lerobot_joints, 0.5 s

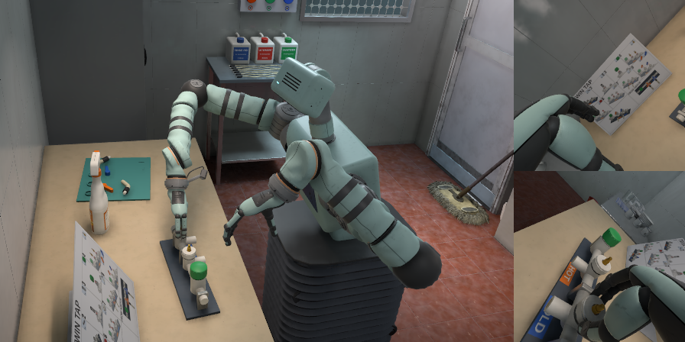R joints 111 52 -93 107 113 -43 4, 494 9 92, 0 -1 -100, 16 99 -1, 30, tips 13 17 104, 20 60 105, 6 60 105. L joints -10 101 71 120 137 -113 75, 405 364 330, -1 0 -100, -100 0 1, 81, tips 13 10 103, 18 -89 104, 3 -90 105. Torso joints 129. Base. Camera 677 1163 973, -28 -82 -50, -96 27 8
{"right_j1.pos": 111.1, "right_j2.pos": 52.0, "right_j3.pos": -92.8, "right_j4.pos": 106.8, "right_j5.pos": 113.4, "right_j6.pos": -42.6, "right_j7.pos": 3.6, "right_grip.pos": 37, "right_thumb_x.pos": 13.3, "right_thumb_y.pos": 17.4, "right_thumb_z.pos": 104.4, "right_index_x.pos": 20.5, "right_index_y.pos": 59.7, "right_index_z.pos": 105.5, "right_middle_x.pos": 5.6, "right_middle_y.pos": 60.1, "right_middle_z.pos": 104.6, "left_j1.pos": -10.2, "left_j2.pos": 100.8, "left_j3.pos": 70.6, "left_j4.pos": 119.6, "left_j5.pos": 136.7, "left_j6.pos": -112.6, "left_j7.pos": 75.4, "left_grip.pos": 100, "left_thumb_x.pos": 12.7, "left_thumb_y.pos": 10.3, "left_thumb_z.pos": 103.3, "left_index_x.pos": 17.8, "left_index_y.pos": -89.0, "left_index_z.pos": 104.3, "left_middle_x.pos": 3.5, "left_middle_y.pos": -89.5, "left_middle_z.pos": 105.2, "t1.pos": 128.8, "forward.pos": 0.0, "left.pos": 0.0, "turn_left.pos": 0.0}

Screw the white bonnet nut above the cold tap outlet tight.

{"right_j1.pos": 122.4, "right_j2.pos": 46.9, "right_j3.pos": -102.1, "right_j4.pos": 119.2, "right_j5.pos": 74.9, "right_j6.pos": -61.8, "right_j7.pos": 102.4, "right_grip.pos": 19, "right_thumb_x.pos": 14.2, "right_thumb_y.pos": 33.5, "right_thumb_z.pos": 101.0, "right_index_x.pos": 19.1, "right_index_y.pos": 50.5, "right_index_z.pos": 103.5, "right_middle_x.pos": 5.2, "right_middle_y.pos": 52.8, "right_middle_z.pos": 102.7, "left_j1.pos": -10.1, "left_j2.pos": 101.0, "left_j3.pos": 70.9, "left_j4.pos": 119.5, "left_j5.pos": 137.0, "left_j6.pos": -112.9, "left_j7.pos": 75.6, "left_grip.pos": 100, "left_thumb_x.pos": 12.7, "left_thumb_y.pos": 10.3, "left_thumb_z.pos": 103.3, "left_index_x.pos": 17.8, "left_index_y.pos": -89.0, "left_index_z.pos": 104.3, "left_middle_x.pos": 3.5, "left_middle_y.pos": -89.5, "left_middle_z.pos": 105.3, "t1.pos": 127.5, "forward.pos": 0.0, "left.pos": -0.1, "turn_left.pos": 0.0}
